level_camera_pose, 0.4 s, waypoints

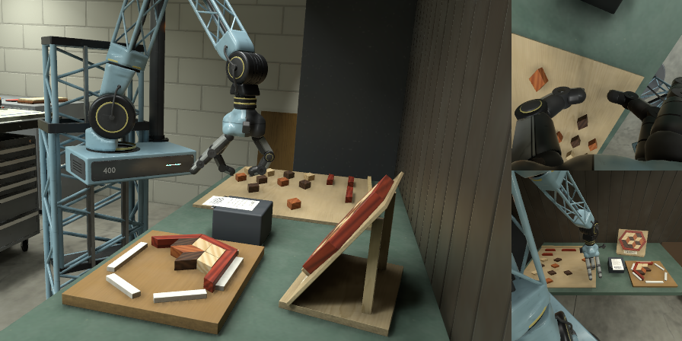R -23 262 1150, 0 100 -1, -100 0 -3, 34, tips 0 -30 158, 30 125 157, 0 27 160, -30 125 157. Base. Camera 361, 1 21 98, 100 -6 0
R494566538500600499400500497034t500500500i500500500m500500500r500500500 B500500500

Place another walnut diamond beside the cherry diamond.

R501571576501600501401501489034m500499500r500500501
